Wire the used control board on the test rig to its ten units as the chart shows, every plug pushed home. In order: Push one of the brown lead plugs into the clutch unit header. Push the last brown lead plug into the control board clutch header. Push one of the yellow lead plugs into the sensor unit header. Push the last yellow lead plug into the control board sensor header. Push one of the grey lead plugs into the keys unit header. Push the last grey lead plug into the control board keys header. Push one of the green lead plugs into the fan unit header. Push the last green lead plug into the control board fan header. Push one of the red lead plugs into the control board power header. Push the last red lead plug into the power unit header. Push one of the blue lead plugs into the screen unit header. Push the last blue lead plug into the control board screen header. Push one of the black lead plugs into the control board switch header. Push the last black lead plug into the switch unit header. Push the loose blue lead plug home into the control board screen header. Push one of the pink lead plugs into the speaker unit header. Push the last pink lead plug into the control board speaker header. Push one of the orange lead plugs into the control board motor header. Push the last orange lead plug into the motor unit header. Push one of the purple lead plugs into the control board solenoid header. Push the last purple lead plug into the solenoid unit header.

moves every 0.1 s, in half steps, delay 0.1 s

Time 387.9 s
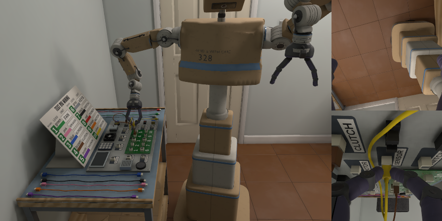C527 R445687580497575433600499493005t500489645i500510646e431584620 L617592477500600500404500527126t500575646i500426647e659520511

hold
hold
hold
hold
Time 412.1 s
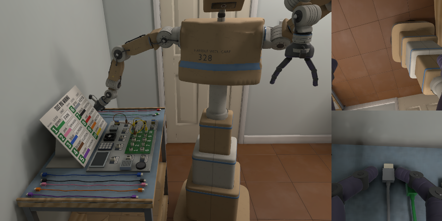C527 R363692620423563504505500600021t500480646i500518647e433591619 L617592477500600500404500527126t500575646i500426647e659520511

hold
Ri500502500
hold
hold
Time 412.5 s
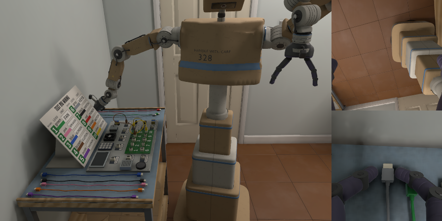C527 R363692620423564504505500600021t500480646i500518646e433591619 L617592477500600500404500527126t500575646i500426647e659520511

hold
R504498491
R503498481
R501498476
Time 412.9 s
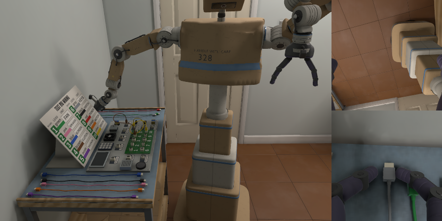C527 R364692619423564504505500600022t500480646i500519646e433591619 L617592477500600500404500527126t500575646i500426647e659520511

R501496480
R501494489
R501492498
R503494504i500499500
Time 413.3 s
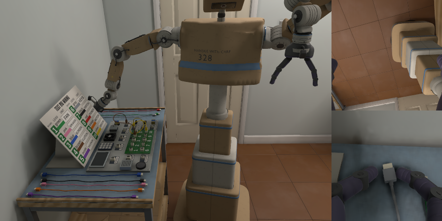C527 R363692615423564504505500600023t500480646i500520646e433591618 L617592477500600500404500527126t500575646i500426647e659520511

R503494504
hold
hold
hold
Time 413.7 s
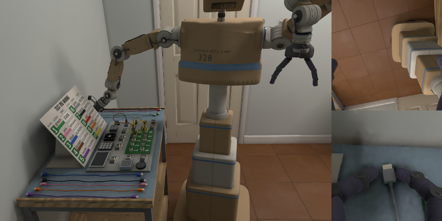C527 R363692615423564504505500600022t500480646i500519646e432591618 L617592477500600500404500527126t500575646i500426647e659520511

hold
hold
R505498504500488500500
R506498505501474498500
R508496506501470498500
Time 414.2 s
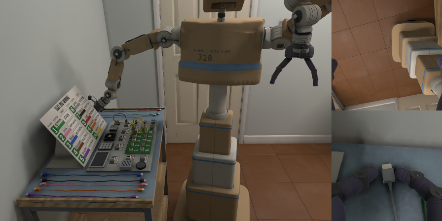C527 R363692616423564500500500600022t500480646i500519646e433591618 L617592477500600500404500527126t500575646i500426647e659520511

R508498506500474500500
R507502504498484499500
R504506502
hold
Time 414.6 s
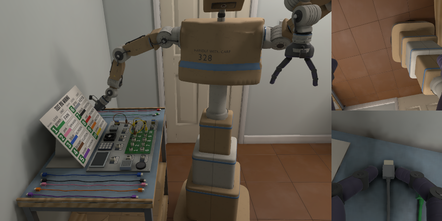C527 R364692616425565488485500599022t500480646i500519646e434592620 L617592477500600500404500527126t500575646i500426647e659520511

hold
hold
Rt500505500i500495500
hold
hold
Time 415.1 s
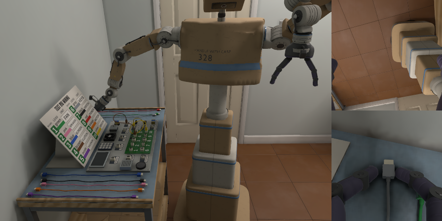C527 R364693616425565488484501599020t500481646i500518647e434593620 L617592477500600500404500527126t500575646i500426647e659520511

Rt500506500i500495500
Rt500506499i500495500
Rt500504499i500499500
Rt500513494i500483492
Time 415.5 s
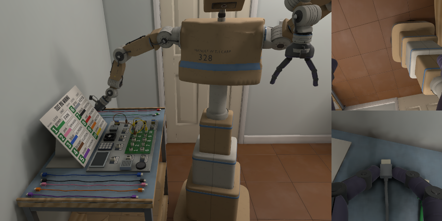C527 R365693615425565487484501599013t500484647i500514647e434593620 L617592477500600500404500527126t500575646i500426647e659520511

Rt500525487i500467480
Rt500533480i500457469
hold
R505496504
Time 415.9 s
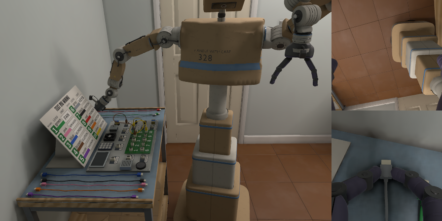C527 R364693616425565487484501599009t500486646i500512646e434593620 L617592477500600500404500527126t500575646i500426647e659520511

R507480504502502501500
R513460506501504498500t500528484i500461474
R529444510501510494500t500522489i500467481
R548438515502516487500t500517493i500475488
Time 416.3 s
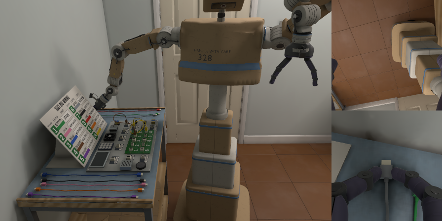C527 R366688617425566490486500599009t500486645i500512646e433588620 L617592477500600500404500527126t500575646i500426647e659520511

R570434516502524479500t500519491i500472485
R588432516501530471500t500522489i500468482
R600434513499536466500t500526487i500465478
R605438509496542462500t500528484i500461474
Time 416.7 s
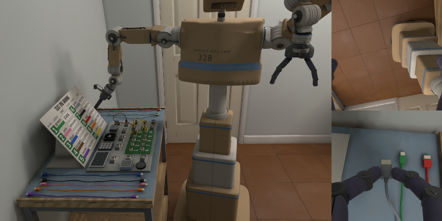C527 R382675620436577502504500600010t500486646i500512646e428566617 L617592477500600500404500527126t500575646i500426647e659520511

R604444493492544461500t500531482i500458470
R595452471491546460500
R573468442488546461500t500530482
R549480422485546462500
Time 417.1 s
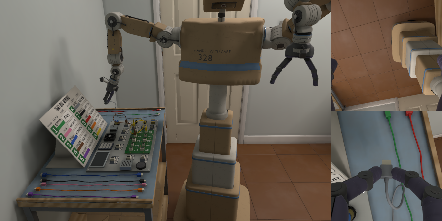C527 R402666616461591513535501594009t500487645i500512646e431546612 L617592477500600500404500527126t500575646i500426647e659520511

R535488410483546463500
R529492405478546463500
R527496404476546466500
R527496404473546469500
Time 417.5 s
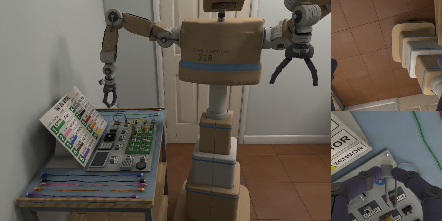C527 R410664595492600506566500575009t500487645i500512646e431545612 L617592477500600500404500527126t500575646i500426647e659520511

R527496404469546472500t500525487i500463477
R526496406468544475500t500519491i500471484
R529498405467544477500t500521489i500468481
R530498401465546481500t500524487i500464477
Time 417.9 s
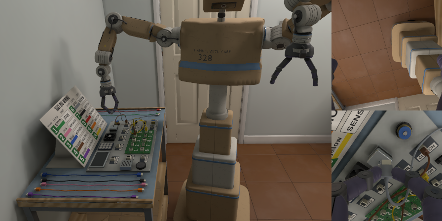C527 R416664577508599487585500553009t500486646i500512646e430549614 L617592477500600500404500527126t500575646i500426647e659520511

R531496400463544484500t500522489i500468481
R534496394461544488500t500525487i500464477
R536498391462542491500t500527485i500461474
R537502393463540493500t500530482i500457469
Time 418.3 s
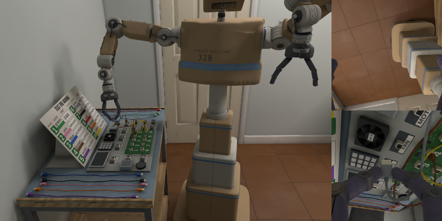C527 R422664554510591459597500524009t500487645i500512646e429556616 L617592477500600500404500527126t500575646i500426647e659520511

R533516400466536497500i500458470
R529532418473530500500
R522546446479522501500t500530482
R514554471486516502500
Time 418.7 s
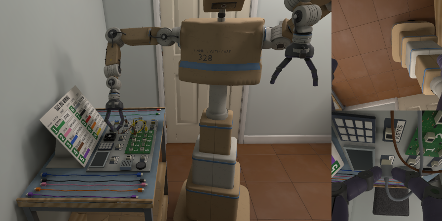C527 R428669534501580440600499500009t500487645i500512646e428569615 L617592477500600500404500527126t500575646i500426647e659520511

R507550490492510503500
R504540500496506503500
R505520503t500528483i500460473
Rt500523488i500467481
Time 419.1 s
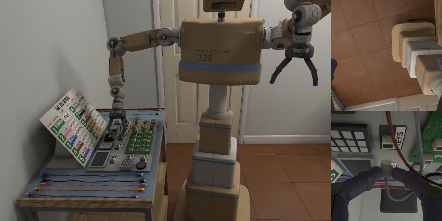C527 R429679531497577436600499494009t500487645i500512646e429581612 L617592477500600500404500527126t500575646i500426647e659520511

R503498504499500502500t500517492i500475487
Rt500514494i500479490
hold
hold
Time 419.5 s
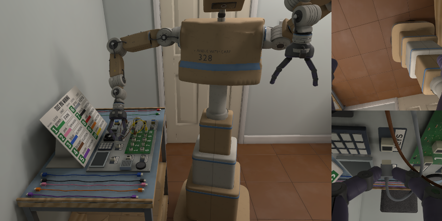C527 R429679531496576435600500494010t500486646i500513646e429582612 L617592477500600500404500527126t500575646i500426647e659520511

hold
hold
hold
R502496501
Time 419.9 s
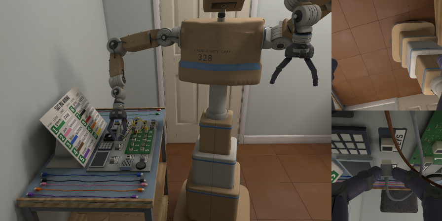C527 R429679531496576435600500494010t500486646i500513646e429582612 L617592477500600500404500527126t500575646i500426647e659520511

hold
R502498501
R502502501501500498500
R504506502
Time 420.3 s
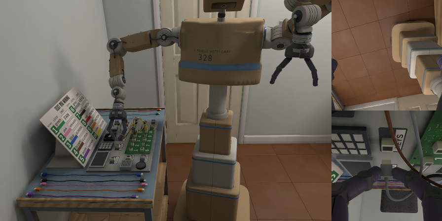C527 R429679531496576435600500494010t500486646i500513646e429582612 L617592477500600500404500527126t500575646i500426647e659520511

R503508504500500496500
R503510504
R504510502
R504508502501502498500
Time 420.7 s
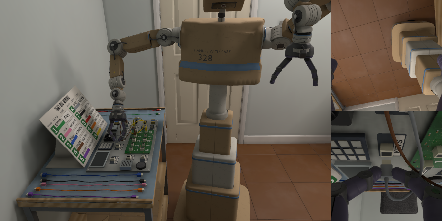C527 R429682531498576436600497494010t500486646i500513646e429584612 L617592477500600500404500527126t500575646i500426647e659520511

R504508502
R502508501500500500500
R502508501
R502508501
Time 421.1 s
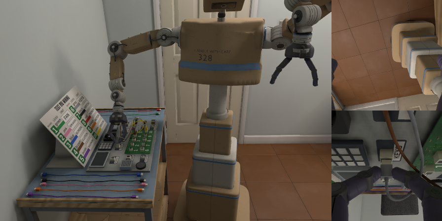C527 R429684531498577436600497493010t500486646i500513646e430586612 L617592477500600500404500527126t500575646i500426647e659520511

R502510501t500515493i500477489
R503512499t500519491i500473486
R503514499t500522489i500469482
R502516501t500525487i500465479
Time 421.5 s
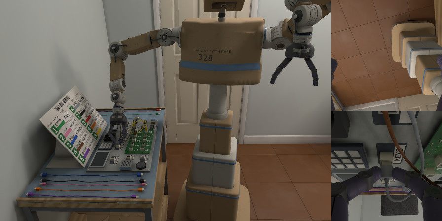C527 R429686531498576435600497493009t500487645i500513646e430587611 L617592477500600500404500527126t500575646i500426647e659520511

R504520502t500527485i500461475
R502518501t500530482i500458471
R502514501
R502510501
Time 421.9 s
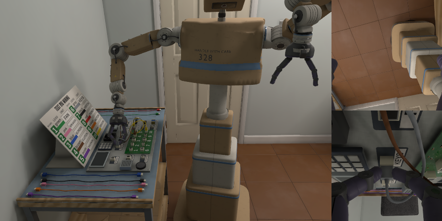C527 R429687531498576435600497493009t500487645i500513645e430589611 L617592478500600500404500527126t500575646i500426647e659520511

R504506502
R504502502
R504498502
R504496502
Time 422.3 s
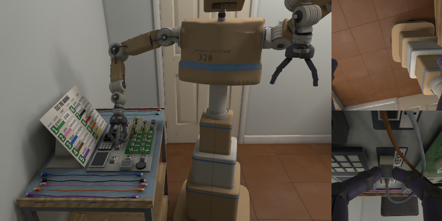C527 R429687531498577436600497493009t500487645i500513646e430589611 L617592477500600500404500527126t500575646i500426647e659520511

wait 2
Rt500527484i500460473
Rt500515492i500475487
Rt500499499i500498498
Rt500492501i500508501
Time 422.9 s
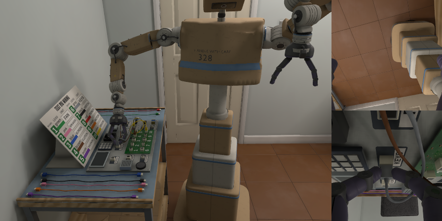C527 R429687531498577436600497493010t500486645i500512646e430588611 L617592477500600500404500527126t500575646i500426647e659520511

Rt500492501i500510501
Rt500493501i500510501
Rt500497501i500505501
Rt500500501i500501500
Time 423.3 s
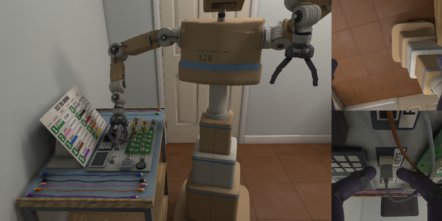C527 R429687531498577436600497493028t500477646i500522646e430588611 L617592477500600500404500527126t500575646i500426647e659520511

R503490508t500501500
R502474519
R503454530
R503434535503500499500
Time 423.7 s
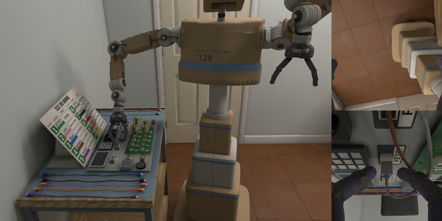C527 R429684533498577436600497493027t500478646i500521646e430586612 L617592477500600500404500527126t500575646i500426647e659520511

R503412530510500498500
R504392520521498499500
R506386523532498498500
R511388546544498497500
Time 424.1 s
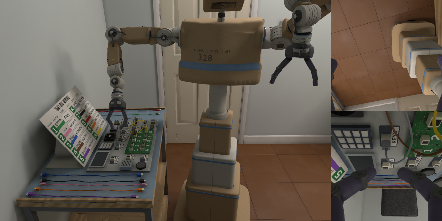C527 R429665539498583444600497493026t500478646i500521646e428567615 L617592477500600500404500527126t500575646i500426647e659520511

R516410577551498496500
R520448605557498497500
R522480620559498498500
R525492626560500496500
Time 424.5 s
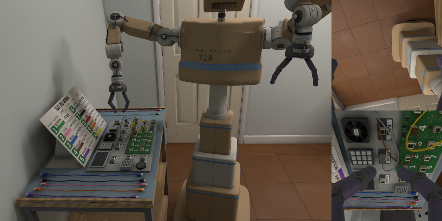C527 R433651557500597477600498493026t500478646i500521646e431549617 L617592477500600500404500527126t500575646i500426647e659520511

R525496626561508494500
R524498623559518493500
R523498625555526491500
R523498627550534489500
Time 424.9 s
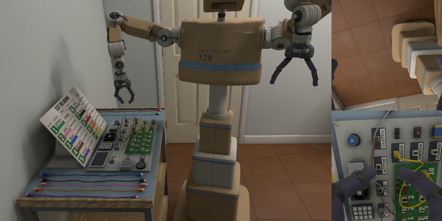C527 R438651587506598521598498481026t500478646i500521646e430548613 L617592477500600500404500527126t500575646i500426647e659520511

R524500629543540490500
R524502632534544490500
R523518622522544491500
R519552603512544495500
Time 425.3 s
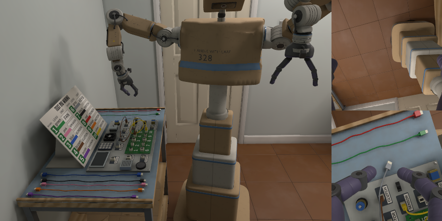C527 R442652610520590539590499456026t500478646i500521646e431545613 L617592477500600500404500527126t500575646i500426647e659520511

R514588571504542500500
R508612539502540501500
R501614507501532503500
R499604479499526502500
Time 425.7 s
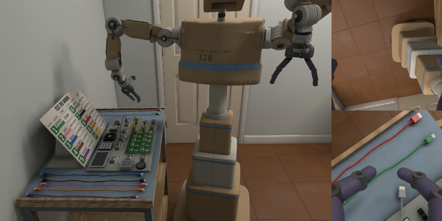C527 R445671623533588534573499431026t500478646i500521646e429555616 L617592477500600500404500527126t500575646i500426647e659520511

R501576458499516502500
R501542443
R501518438
R499504448
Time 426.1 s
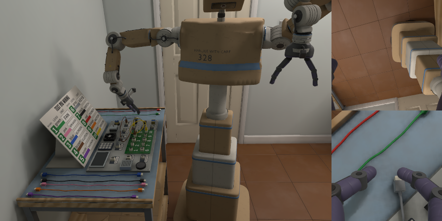C527 R444685613536588531566499425026t500478646i500521646e428574615 L617592477500600500404500527126t500575646i500426647e659520511

R500500464
R501498485
hold
hold
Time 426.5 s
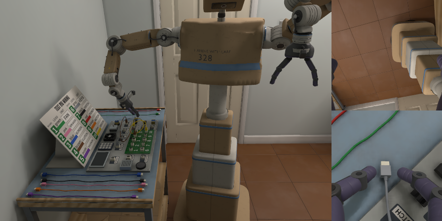C527 R444686607536588531566500425026t500478646i500521646e428579613 L617592477500600500404500527126t500575646i500426647e659520511

hold
R502504501498500504500t500503499i500496499
R501512503495498506500t500511496i500484494
R501518503t500505499i500493498
R501518503498498504500t500512495i500482493
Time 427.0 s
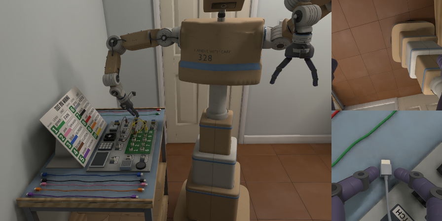C527 R444688607533589530567500425012t500485644i500513644e428579613 L617592477500600500404500527126t500575646i500426647e659520511

R502516501t500495503i500508504
R504510502t500494503
Rt500489504i500514505
R504504502t500489504i500506502
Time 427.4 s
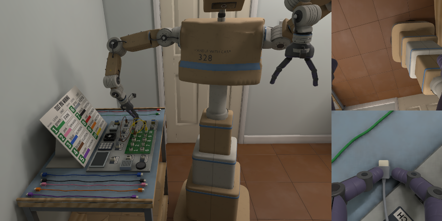C527 R443691607532590530567501426013t500486644i500516646e429581613 L617592477500600500404500527126t500575646i500426647e659520511

Rt500491503i500501500
hold
hold
Rt500502500
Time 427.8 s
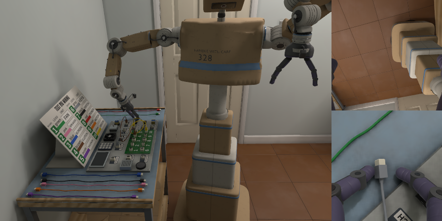C527 R443692607532590530567500426027t500476647i500519647e429582613 L617592477500600500404500527126t500575646i500426647e659520511

Rt500504499
Rt500504499
Rt500503499
hold
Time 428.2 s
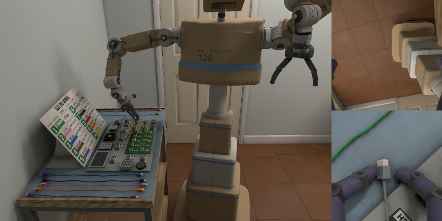C527 R444692607532590530567500426023t500479647i500519647e429582613 L617592477500600500404500527126t500575646i500426647e659520511

hold
hold
hold
hold
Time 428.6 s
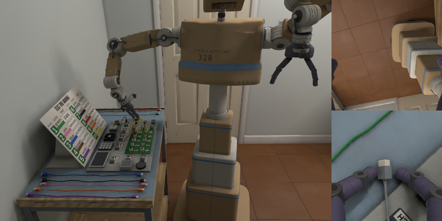C527 R443692607532590530567500426023t500480646i500519647e429582613 L617592477500600500404500527126t500575646i500426647e659520511

hold
R502498501507500508500
R503500499517500515500
R504500497521500517500
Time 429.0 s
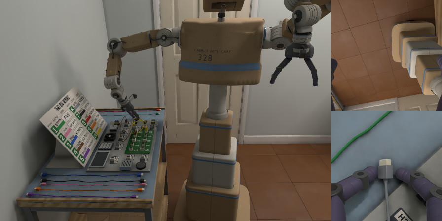C527 R443692607529590533567505426022t500480646i500519647e429582613 L617592477500600500404500527126t500575646i500426647e659520511

R502500496518500518500
hold
Ri500503501
Ri500505502
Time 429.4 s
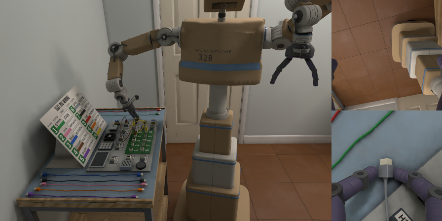C527 R443692607521588542566518427019t500480646i500516645e430588610 L617592477500600500404500527126t500575646i500426647e659520511

hold
Ri500506502
Ri500506502
Ri500507502
